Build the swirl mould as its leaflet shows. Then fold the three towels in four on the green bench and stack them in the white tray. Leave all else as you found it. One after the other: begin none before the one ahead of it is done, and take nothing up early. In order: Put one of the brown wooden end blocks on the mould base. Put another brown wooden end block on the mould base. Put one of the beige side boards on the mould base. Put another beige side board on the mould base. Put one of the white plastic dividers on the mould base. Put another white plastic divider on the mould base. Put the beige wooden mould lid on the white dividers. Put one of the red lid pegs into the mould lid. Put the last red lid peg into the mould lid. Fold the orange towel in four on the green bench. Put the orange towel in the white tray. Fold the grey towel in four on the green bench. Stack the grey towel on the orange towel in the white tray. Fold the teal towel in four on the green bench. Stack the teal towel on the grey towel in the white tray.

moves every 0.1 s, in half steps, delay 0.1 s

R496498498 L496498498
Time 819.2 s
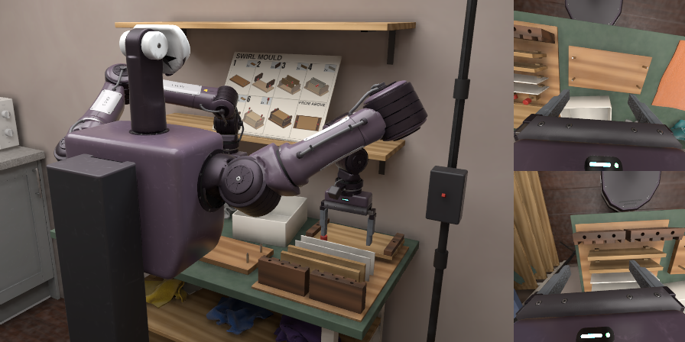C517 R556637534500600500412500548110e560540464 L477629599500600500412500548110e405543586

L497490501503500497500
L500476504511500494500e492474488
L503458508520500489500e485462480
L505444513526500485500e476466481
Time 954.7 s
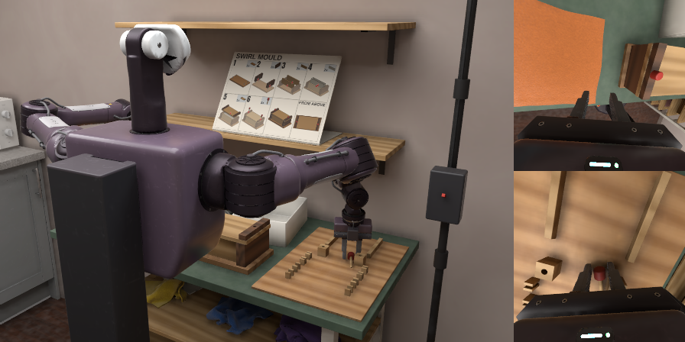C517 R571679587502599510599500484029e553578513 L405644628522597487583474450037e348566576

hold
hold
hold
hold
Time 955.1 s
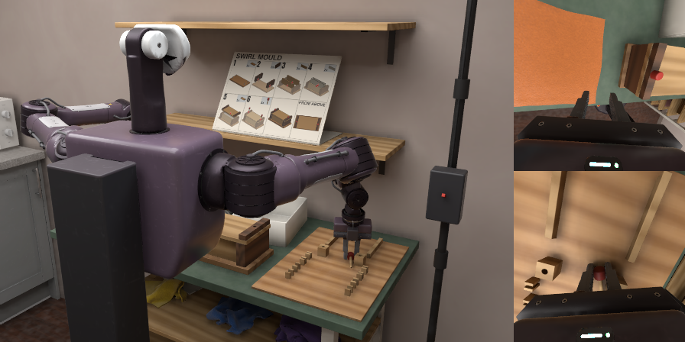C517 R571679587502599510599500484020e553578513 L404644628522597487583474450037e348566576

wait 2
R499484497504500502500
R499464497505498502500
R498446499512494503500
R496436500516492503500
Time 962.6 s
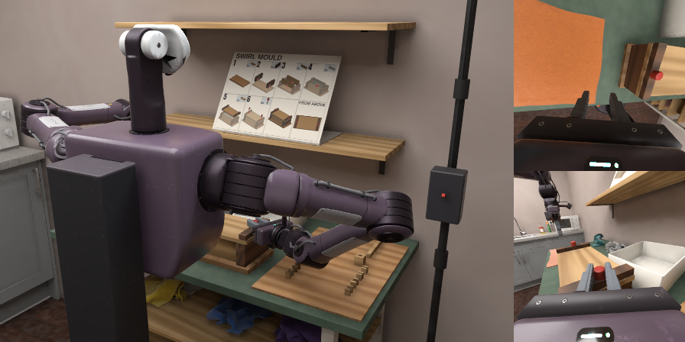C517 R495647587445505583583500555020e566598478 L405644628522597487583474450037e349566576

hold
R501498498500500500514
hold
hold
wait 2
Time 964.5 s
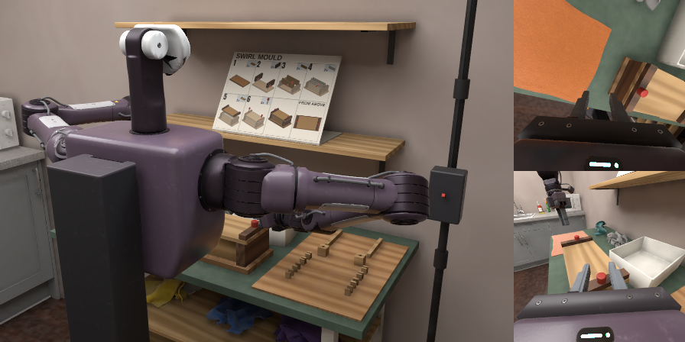C517 R497638582444525579581496559034e570585469 L412641627520598494595480477037e349566576

R509498489476492476500 L528492491502470505500
R509502489476492476503 L531492489502470505500e518484510
R509502489476492476500e497458527 L529494489502468505500e523480512
R511502490478492475505 L528494491502468505500
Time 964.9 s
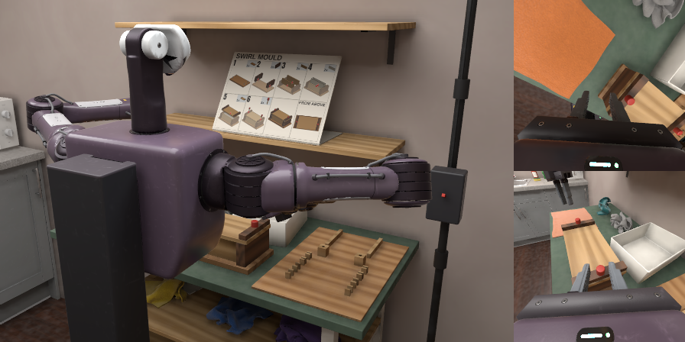C517 R499637580447552567575493565034e571577470 L419639626515599500599485503037e352564578

R513504490478492475500 L529496489499470506500
R513504490476492476500 L530498487498470505503e532480516
R513502490476492476500 L532498488498468504500e533476514
R513502490476492476504 L532498488498468504505
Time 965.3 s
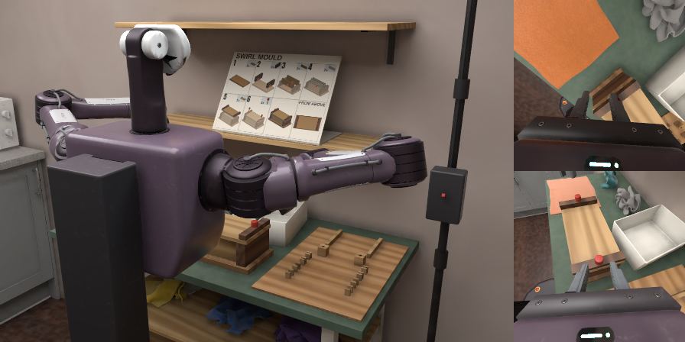C517 R502638578455572553569491571039e569568476 L426639624511599502596489527037e357560581

R513502490477492477500 L531498485498468504500
R515502491478494475500 L531498485498468504500e537486514
R517502492476494474500 L531500483497470503500e542482514
R517500492476492476503 L533498484497470503504e542484514
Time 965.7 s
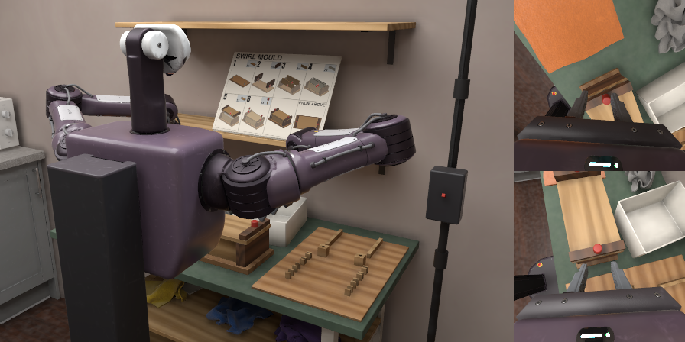C517 R505639577465585539564492576043e565560486 L432639621507600503587492548042e364557583

R517500492477492477500 L533498484498468504500e542486514
R518502493478492475500 L534498482498468504500e545486513
R520500494476492474500 L534498482497468503500e545486511
R519500495477492477504 L534498482497468503503e546486509
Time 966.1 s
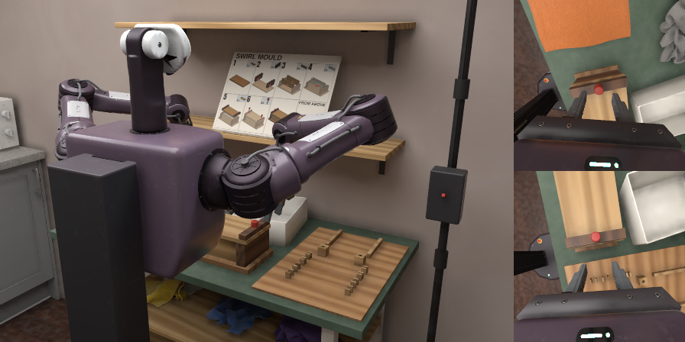C517 R510640576483597518558495582046e558551498 L441639618503600502571496570046e372553586

R517498496481494479500 L531498483498472504500e544490509
R515498496482496481500 L526498485498476504500
R512498497487496485500 L521498487497482501500
R510498498491496490500 L513500490497488501500e525492502
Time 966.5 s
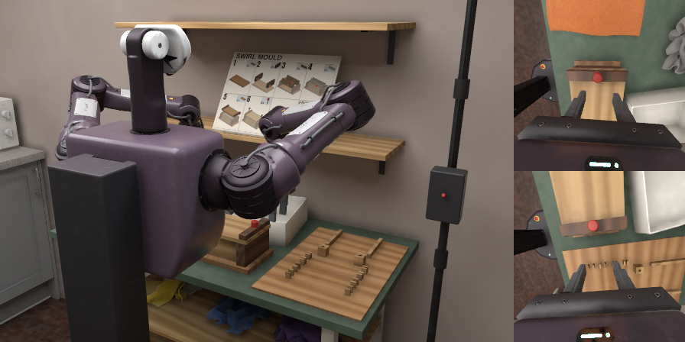C517 R514640576497600503553499584050e548546509 L447639615500600500555499583049e380551588

L507498494
R502500496498500499500
L500498496
hold
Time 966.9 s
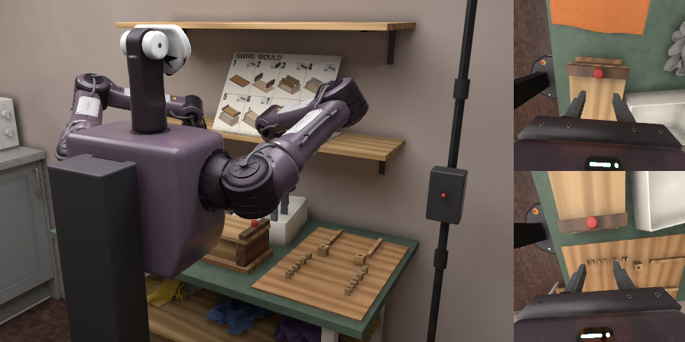C517 R515639576500600500552500585050e545545512 L449639614500600500552500585049e382550588

hold
hold
R499500497
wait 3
B500502500
B500506500
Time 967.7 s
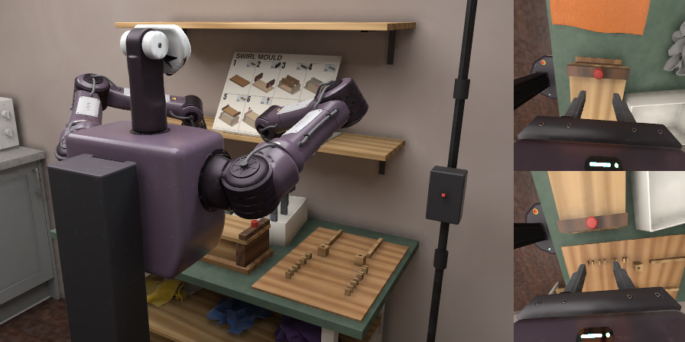C517 R514640576500600500552500585050e545545512 L449639614500600500552500585049e382550588

B500513500
B501520500
B501527500
R493498501 B501534500
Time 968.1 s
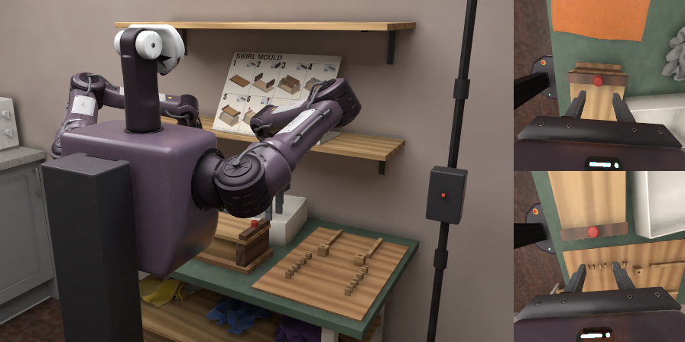C517 R509640579500600500553500585050e540545514 L444639617500600500553500585049e378550590

B500539500
B501544500
R497498497 B501548500
B501552499
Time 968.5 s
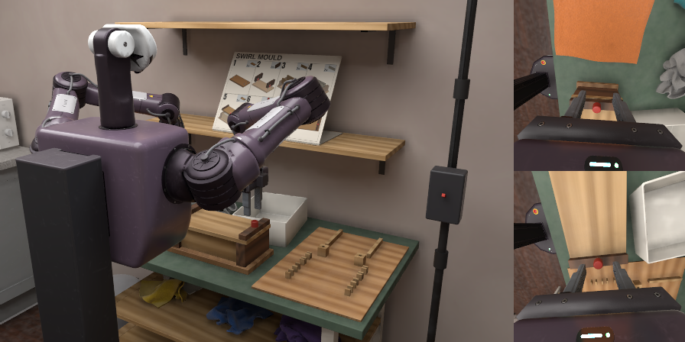C517 R493640588500600500552500585050e526545523 L427639627500600500552500585049e363550599

B501555499
B501559500
B501560500
B501561500
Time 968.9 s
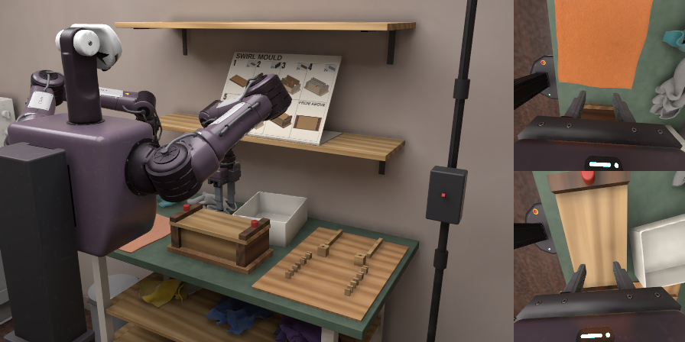C517 R471640600500600500553500585050e504545535 L405639639500600500553500585049e341550611

B502562500
B502561499
B501559499
B501557500
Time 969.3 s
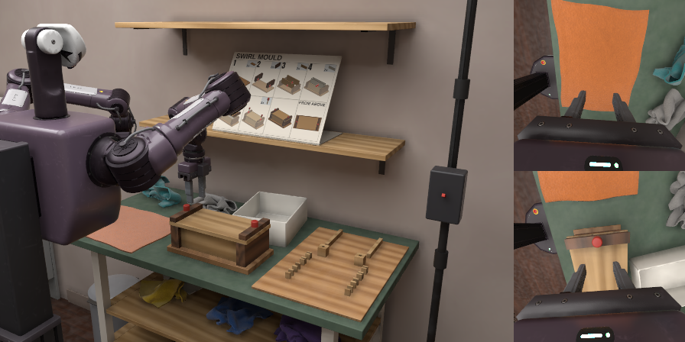C517 R447640614501600500553500585050e480545549 L381639653500600500553500585049e318550625

B501555500
B501551500
B501546500
B501542500
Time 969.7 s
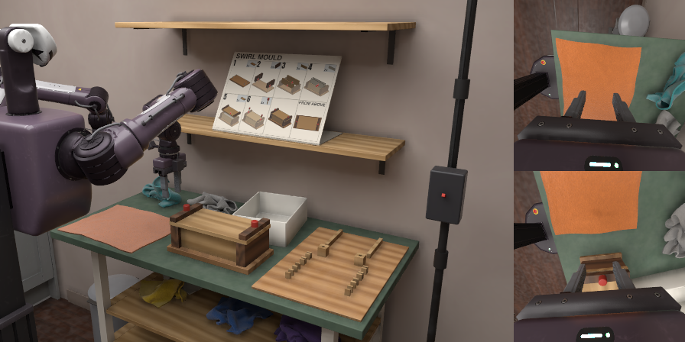C517 R426640626501600500553500585050e459545561 L360639665500600499553500585049e296550637

B501537500
B501530500
B501524500
B500518499
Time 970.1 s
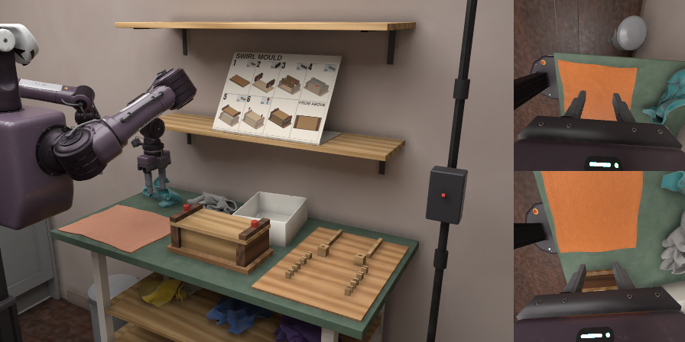C517 R413640634501600500553500585050e445545569 L347639673500600499553500585049e282550646

B500511499
hold
hold
hold
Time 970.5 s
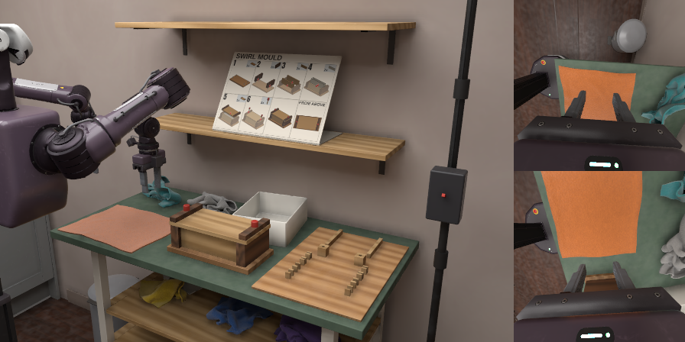C517 R409640636501600500553500585050e440545571 L344639675500600500553500585049e278550648

hold
hold
hold
hold
